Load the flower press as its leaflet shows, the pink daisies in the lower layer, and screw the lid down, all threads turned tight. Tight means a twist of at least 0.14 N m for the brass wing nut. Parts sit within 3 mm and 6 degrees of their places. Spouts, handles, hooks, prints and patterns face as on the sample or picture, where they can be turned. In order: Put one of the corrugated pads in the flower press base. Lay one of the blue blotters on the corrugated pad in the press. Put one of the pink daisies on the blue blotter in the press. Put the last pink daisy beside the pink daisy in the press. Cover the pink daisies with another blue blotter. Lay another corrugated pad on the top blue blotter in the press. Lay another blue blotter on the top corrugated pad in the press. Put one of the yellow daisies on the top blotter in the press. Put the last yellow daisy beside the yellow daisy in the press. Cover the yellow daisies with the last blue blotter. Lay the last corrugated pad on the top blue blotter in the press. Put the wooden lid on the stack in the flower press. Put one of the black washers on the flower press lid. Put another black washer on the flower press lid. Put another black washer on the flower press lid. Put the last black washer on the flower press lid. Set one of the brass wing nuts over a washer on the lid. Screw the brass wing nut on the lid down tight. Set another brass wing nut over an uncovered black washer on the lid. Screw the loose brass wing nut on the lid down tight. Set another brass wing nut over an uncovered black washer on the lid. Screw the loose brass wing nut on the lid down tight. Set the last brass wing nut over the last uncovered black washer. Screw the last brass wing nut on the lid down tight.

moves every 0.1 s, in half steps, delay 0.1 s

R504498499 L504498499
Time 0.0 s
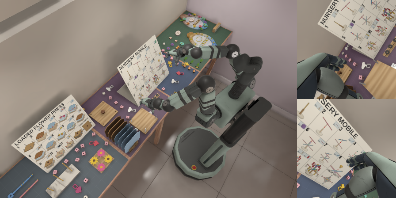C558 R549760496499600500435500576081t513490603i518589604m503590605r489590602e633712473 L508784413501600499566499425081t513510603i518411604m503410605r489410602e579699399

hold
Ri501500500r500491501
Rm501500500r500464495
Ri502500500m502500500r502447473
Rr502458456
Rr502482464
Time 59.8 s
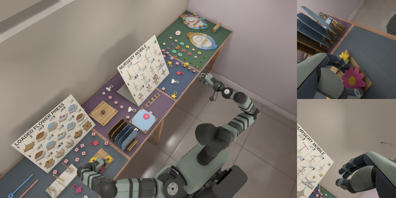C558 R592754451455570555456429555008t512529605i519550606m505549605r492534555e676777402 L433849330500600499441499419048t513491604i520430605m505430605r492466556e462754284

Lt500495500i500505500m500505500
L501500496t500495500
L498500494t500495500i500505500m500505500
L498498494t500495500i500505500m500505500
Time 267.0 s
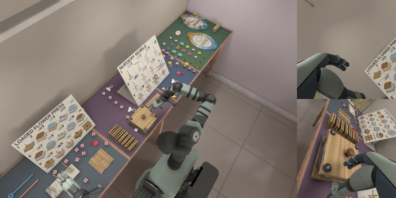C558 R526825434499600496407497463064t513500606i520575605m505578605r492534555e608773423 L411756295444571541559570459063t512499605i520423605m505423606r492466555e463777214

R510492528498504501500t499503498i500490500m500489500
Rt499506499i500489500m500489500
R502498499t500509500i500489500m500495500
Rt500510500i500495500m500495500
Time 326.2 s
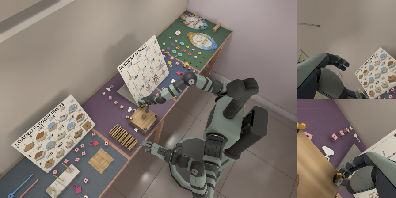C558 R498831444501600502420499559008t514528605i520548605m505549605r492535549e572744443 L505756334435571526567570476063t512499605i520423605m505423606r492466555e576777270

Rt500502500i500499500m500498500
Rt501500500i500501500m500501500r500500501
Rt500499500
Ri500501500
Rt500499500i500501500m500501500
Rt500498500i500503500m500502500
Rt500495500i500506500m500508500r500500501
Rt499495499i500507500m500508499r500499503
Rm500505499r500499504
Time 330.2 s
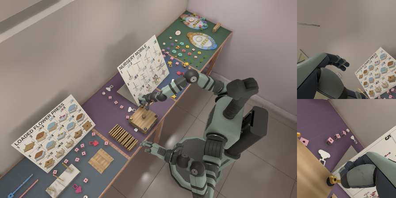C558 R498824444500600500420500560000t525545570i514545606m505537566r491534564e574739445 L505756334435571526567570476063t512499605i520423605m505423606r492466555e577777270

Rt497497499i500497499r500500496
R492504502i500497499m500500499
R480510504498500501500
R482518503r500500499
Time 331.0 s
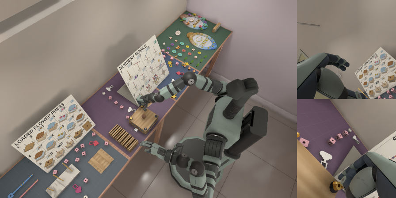C558 R495828445500600499420500560000t518537568i515538604m505537562r491534556e572744444 L505756334435572526567570476063t512499605i520423605m505423606r492466555e577777270

R519502522500492500500
R526500519500490500500i500501500
R531500508500490500500
R530498496500490500500i500501501
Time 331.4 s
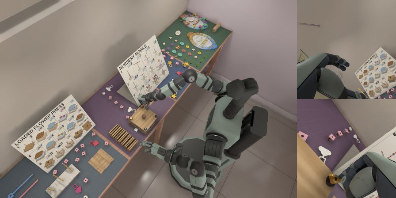C558 R498830449500600499417500556000t518537568i515539604m505537562r491534556e574742449 L505756334435571526567570476063t512499605i520423605m505423606r492466555e577777270

R527498486500490500500
R518498476500488500500
R506500469500488500500i500498499
R493500469500488500500i500496499
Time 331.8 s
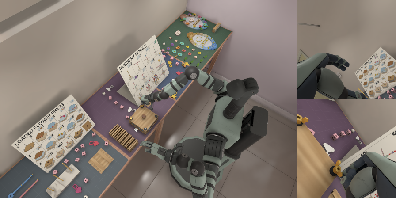C558 R503830446500600500413500550000t518537568i514545606m505537562r491534556e576738450 L505756334435571526567570476063t512499605i520423605m505423606r492466555e577777270

R481500470498490501500
R471500479498488501500i500497499
R469500494500488500500i500498499
R472500510501490502500
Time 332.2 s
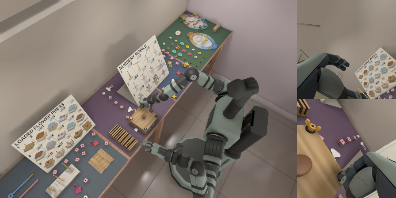C558 R499830441500600500410500543000t518537568i515538604m505537562r491534556e575740448 L506756334435571526567570476063t512499605i520423605m505423606r492466555e577778270

R479500523499490502500
R493500533498490501500i499504502
R504500536500490500500i499505502
R515498531500490500500
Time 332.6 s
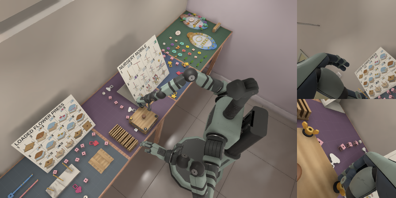C558 R495830443499600499407499536000t518537568i515536603m505537562r491534556e574742450 L505756334435572526567570476063t512499605i520423605m505423606r492466555e577777270

R525498528500490500500i499504501
R530498518500490500500
R533498505500490500500i499503501
R530498489500488500500i500502500e508490514
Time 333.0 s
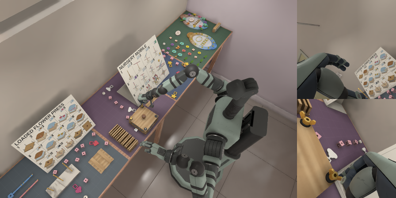C558 R498830449499600499404500528000t518537568i514540605m505537562r491534556e577739456 L505756334435572526567570476063t512499605i520423605m505423606r492466555e576777270

R522500477500488500500i500501500e504496505
R510500470500490500500i500500499e498500494
R501498466500490500500i500498500
R489498468500488500500i500498500
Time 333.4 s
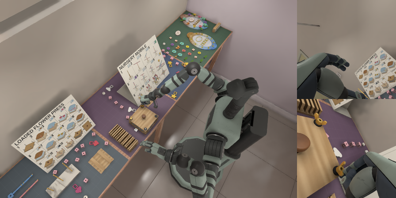C558 R502830446499600500402499521000t518537568i514543605m505537562r491534556e578737458 L506756335435571526567570476063t512499605i520423605m505423606r492466555e577778270

R477498471498488501500i500498500
R471500486498488501500i500498499
R471502502500488500500i500501500
R478500519500490500500
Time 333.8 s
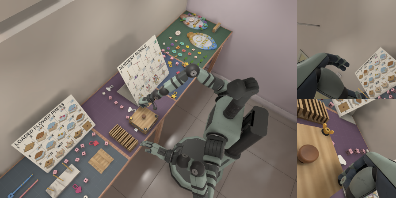C558 R499830441499600499401500512000t518537568i515537604m505537562r491534556e576739455 L506756334435571526567570476063t512499605i520423605m505423606r492466555e577778270

R487498529500490500500i499505502
R495498524
R499498513i499504501
R502498506501500502500
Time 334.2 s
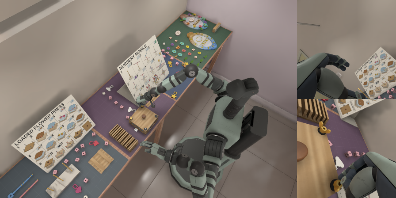C558 R495830444500600500400500505000t518537568i515539604m505537562r491534556e576741458 L505756334435571526567570476063t512499605i520423605m505423606r492466555e577777270

Ri500502500
Ri499504501
Ri500499500
R508500512500496500500i499503501
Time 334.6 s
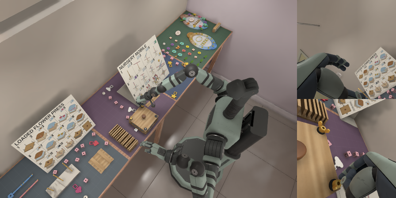C558 R495830445499600500400499505000t518537568i515540604m505537562r491534556e576741458 L505756334435571526567570476063t512499605i520423605m505423606r492466555e577777270

R511500522500492500500i500497499
R518500526500490500500i500499500
R525500522500490500500i501495498
R532500510500490500500i501497499
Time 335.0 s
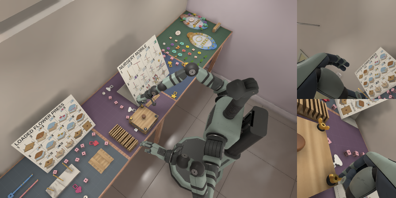C558 R496830447499600500400499501000t518537568i514540604m505537562r491534556e577740461 L505756334435571526567570476063t512499605i520423605m505423606r492466555e577777270

R532500495500490500500i501495498
R527498484500490500500i501495498
R519498472499488498500i501494497
R505498467500488500500i501494497
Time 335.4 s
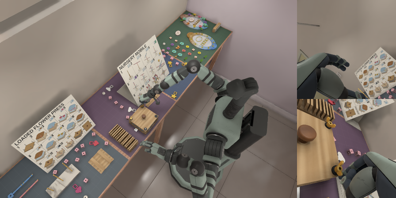C558 R502830448499600500400499493000t518537568i515540604m505537562r491534556e580738464 L505756334435571526567570476063t512499605i520423605m505423606r492466555e577778270

R494500466500488500500i501494498
R484500473498488501500i501496498
R476502482498490501500i501496498
R473500500500490500500
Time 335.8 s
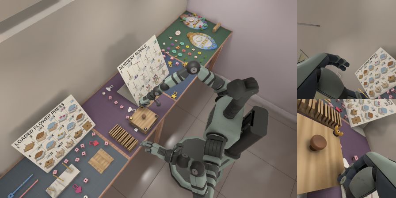C558 R501830442499600500401499484000t518537568i516531600m505537562r491534556e579738461 L506756334435571526567570476063t512499605i520423605m505423606r492466555e577778270

R473500514500490500500
R479500529500490500500i500501501
R488500539500490500500i500501501
R502500541500490500500i500501501
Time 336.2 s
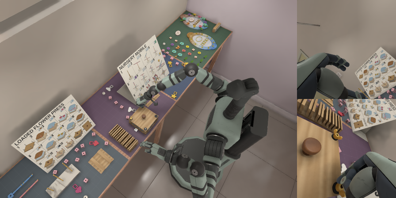C558 R495830442500600499403499476000t518537568i517528599m505537562r491534556e576743461 L505756334435571526567570476063t512499605i520423605m505423606r492466555e577777270

R511500551502492501500i500502501
R525504536500490500500i500501500
R534506525502490499500
R534500501500488500500
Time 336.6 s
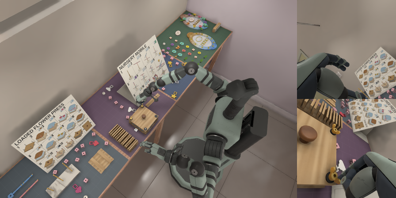C558 R496830449499600499405499469000t518537568i516534602m505537562r491534556e578743466 L505756334435572526567570476063t512499605i520423605m505423606r492466555e576777270

R531496485500490500500
R523498472500490500500
R513498467500488500500
R499500469500488500500i500499500
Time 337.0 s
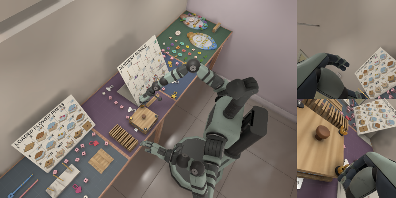C558 R502831447499600500407499462000t518537568i516533601m505537562r491534556e580740467 L506756334435571526567570476063t512499605i520423605m505423606r492466555e577778270

R488502474500490500500
R479500485500490500500
R472498496500490500500i500501501
R473498508500490500500i500501500
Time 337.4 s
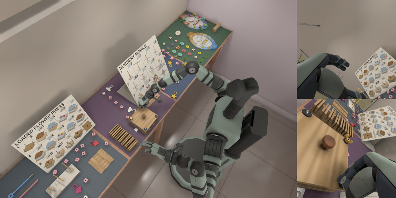C558 R500831441500600500411500454000t518537568i516531601m505537562r491534556e578742464 L506756334435571526567570476063t512499605i520423605m505423606r492466555e577777270

R478500519500490500500i499505502
R487498527498490501500i498507503
R496500537501490502500i498508504
R508502533501488502500i499504502
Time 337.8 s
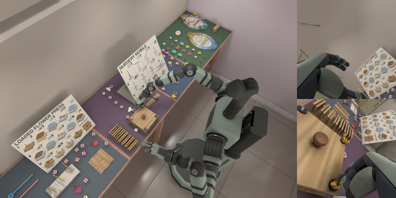C558 R494830444500600500415500448000t518537568i515537603m505537562r491534556e576747464 L506756334435571526567570476063t512499605i520423605m505423606r492466555e577777270

R518500526500488500500i499502500
R527498513500490500500
R530498504500490500500i500498499
R524498497i500498499
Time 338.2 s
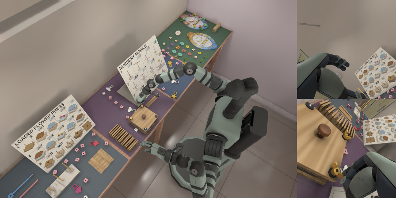C558 R497831449499600500419499441000t518537568i514543605m505537562r491534556e577747468 L505756334435572526567570476063t512499605i520423605m505423606r492466555e577777270

Ri500498499
hold
R504500499
hold
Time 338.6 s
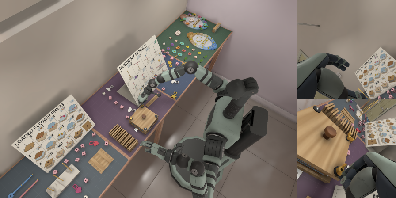C558 R499831449499600500421499439000t518537568i514540604m505537562r491534556e578746469 L505756334435571526567570476063t512499605i520423605m505423606r492466555e577778270

hold
R509498495
R514498490
R515498485
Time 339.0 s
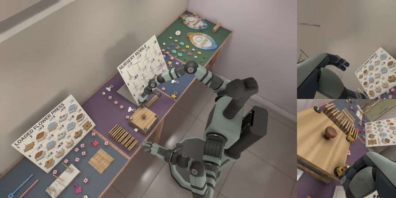C558 R500831448499600500421499439000t518537568i515539604m505537562r491534556e578745469 L505756334435571526567570476063t512499605i520423605m505423606r492466555e577778270

R513500482
R508500479i500501500
R502500479i500501500
R496500480i499503501
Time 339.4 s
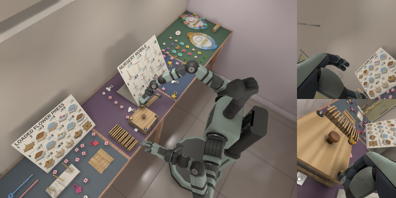C558 R502831445499600500421499439000t518537568i515537604m505537562r491534556e579744468 L506756334435571526567570476063t512499605i520423605m505423606r492466555e577778270

R493500483i499504501
R490500486i499506502
R487500489
R484500494i499506502
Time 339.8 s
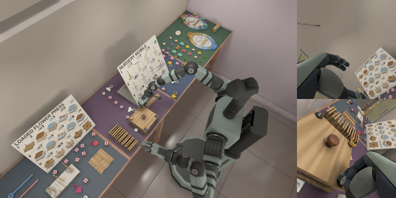C558 R500831442500600500421499439000t518536568i515537604m505537562r491534556e578744466 L506756334435571526567570476063t512499605i520423605m505423606r492466555e577778270

R482498497
R485498498i498509503
R487498499i498511504
hold
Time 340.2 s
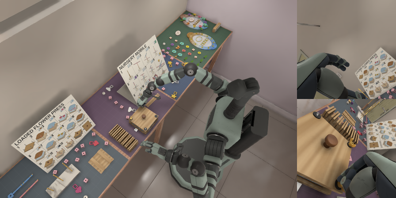C558 R498831442500600500421500438000t518536568i516533602m505537562r491534556e576747465 L506756334435571526567570476063t512499605i520423605m505423606r492466555e577778270

Ri497515505
R492498502501498502500i497516505
R504496505501486502500i497517505
R521494508501468502500i497517505
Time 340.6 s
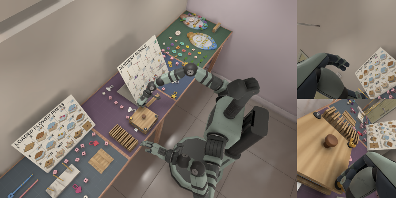C558 R499831442500600500422500437000t518536568i516534602m505537562r491534556e576747465 L506756334435571526567570476063t512499605i520423605m505423606r492466555e577777270

R521496508501458502500i497515504
R512498505500454500500i498511502
R506496500500454500500i500498500
R504496499500456500500i501493498
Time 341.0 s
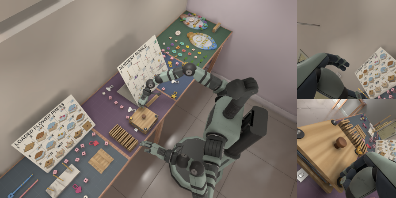C558 R501831443499600500445500417000t518537568i513548607m505537562r491534556e576749467 L505756334435572526567570476063t512499605i520423605m505423606r492466555e577777270

R504498501500470500500i501493498
hold
R500498500
R495498497
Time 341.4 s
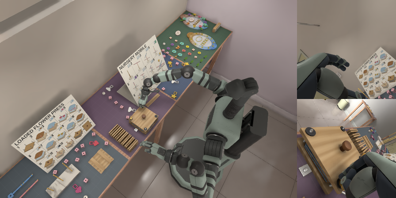C558 R501830443499600500460500408000t518537568i514541605m505537562r491534556e574755467 L505756334435571526567570476063t512499605i520423605m505423606r492466555e577778270

R484500496
R474500495
R469500501i500499500
R463498511i500502501
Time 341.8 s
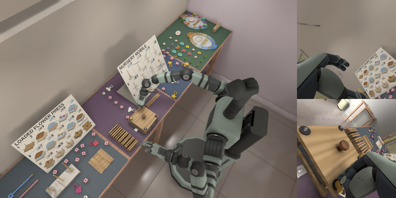C558 R498831442500600500461500408000t518537568i515535603m505537562r491534556e573759465 L506756334435571526567570476063t512499605i520423605m505423606r492466555e577778270

R468496513i499505502
Ri498508503
R476494517i498509504
hold
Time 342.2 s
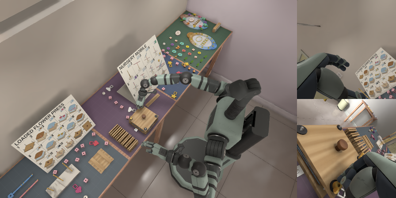C558 R497831441502600500461501408000t518537568i516532601m505537562r491534556e571766462 L507756334435571526567570476063t512499605i520423605m505423606r492466555e577777270

Ri498511505
R486494517i497512504
R499494513
R506494507i497513504
R509494502
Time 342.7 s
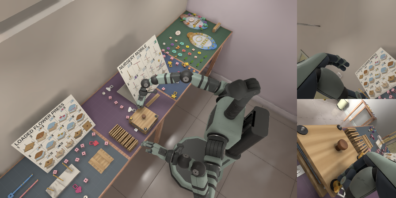C558 R498831442501600500460501408000t518536568i515535603m505537562r491534556e572762464 L507756334435571526567570476063t512499605i520423605m505423606r492466555e576777270

R511484501i497511503
R511472501i497512503
R509466508
R504468515i500499500
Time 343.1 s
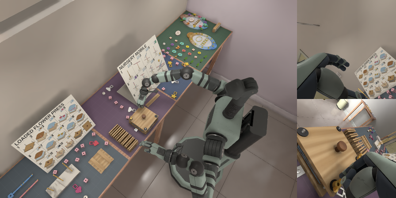C558 R499828442499600500460500408000t518537568i513546606m505537562r491534556e573755465 L505756334435572526567570476063t512499605i520423605m505423606r492466555e576778270

R500478515i501494499
Ri501493498
Ri501494498
hold
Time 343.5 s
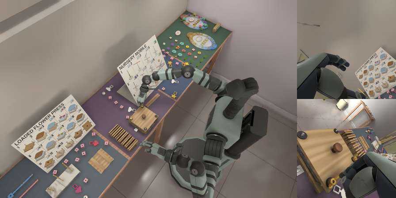C558 R499823444499600500460500408000t518537568i514543605m505537562r491534556e574754466 L505756334435571526567570476063t512499605i520423605m505423606r492466555e577778270

Ri500501500
Ri500501501
hold
R504500501
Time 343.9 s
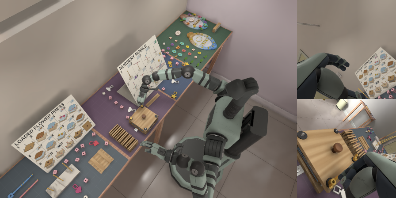C558 R499823444499600500460500408000t518537568i515539604m505537562r491534556e574754466 L505756334435571526567570476063t512499605i520423605m505423606r492466555e577778270

Ri500501500
R504498501
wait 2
Ri499502501
Rt499500511i499512503m500500507
Rt497488529i500528504m499506523
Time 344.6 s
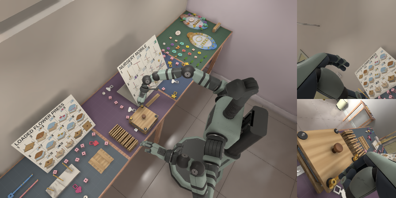C558 R499823444499600500460500408000t518537568i515541605m505537562r491534556e574753466 L505756334435571526567570476063t512499605i520423605m505423606r492466555e577778270

Rt496465535i504539500m499528538
Rt496455523i504533498m500548533
Rt498467508i505520497m501544518
Rt499483499i503513497
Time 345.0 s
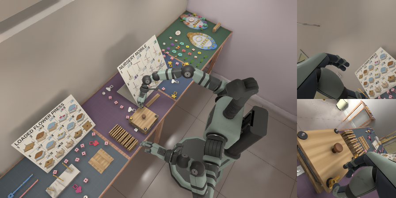C558 R499823444499600500460500408048t514508605i517576608m504561601r491534556e574753466 L505756334435571526567570476063t512499605i520423605m505423606r492466555e577778270

Rt500493498m501511500
hold
hold
hold
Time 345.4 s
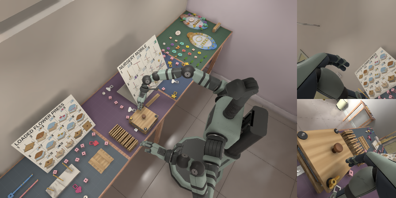C558 R499823444499600500460500408081t513491604i519588605m505589605r491534556e574753466 L505756334435571526567570476063t512499605i520423605m505423606r492466555e577778270

R509484510496502501500t500507501i500497501m500498500
R515464523495504504500t500511501i500494501m500494500
R523438543493506506500t499513501i500491501m500491500
R529420558490510507500t499512500i500490500m500489500
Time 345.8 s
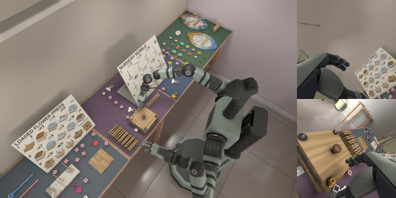C558 R500820446498600498459498409077t513496604i519585606m506587605r491534556e576750468 L505756334435572526567570476063t512499605i520423605m505423606r492466555e577778270

R531410564488512510500t500511500i501490500m500489500
R533410563488512508500t500511500i501490500m500489500
R535408563490512507500t500511500i500490500m500489500
R535410563490510507500t500506500i500490500m500489500
